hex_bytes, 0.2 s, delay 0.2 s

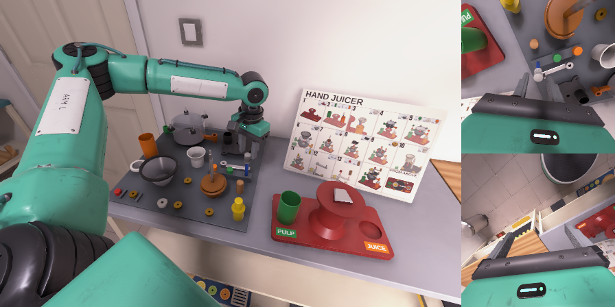R 495 184 -66, 0 100 0, -81 0 59, 110. L 55 425 515, 0 100 1, -72 -1 70, 38. Base. Head 36 40. Camera 565, 0 64 76, 100 0 0

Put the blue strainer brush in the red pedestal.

8008008008008008000008037FE84E800800800A73800800800800800
